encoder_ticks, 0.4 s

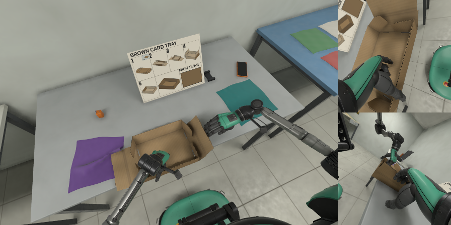R joints 25 52 -35 87 124 -69 -91, 422 -177 881, 1 50 -87, 2 87 50, 69, tips 15 5 125, 21 90 125, 4 89 125, -12 90 121, -27 89 109. L joints 26 42 -48 117 41 -79 12, 367 115 832, -23 21 -95, -71 63 31, 71, tips 13 11 123, 16 -107 123, 6 -44 74, -10 -40 66, -21 -39 59. Torso joints 313. Base. Camera 201 111 1601, 49 -15 -86, -34 -94 -4
2330,2640,1652,3034,3456,1263,1014,69,15,5,125,21,90,125,4,89,125,-12,90,121,-27,89,109,2349,2530,1498,3374,2518,1155,2179,71,13,11,123,16,-107,123,6,-44,74,-10,-40,66,-21,-39,59,313,0,0,2048

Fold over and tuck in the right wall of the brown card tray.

2336,2629,1648,3056,3445,1280,1039,66,15,6,125,21,87,125,4,87,125,-12,88,121,-27,89,109,2354,2520,1488,3353,2523,1144,2169,70,13,13,123,19,-100,125,6,-44,74,-10,-40,66,-21,-39,59,313,0,0,2048
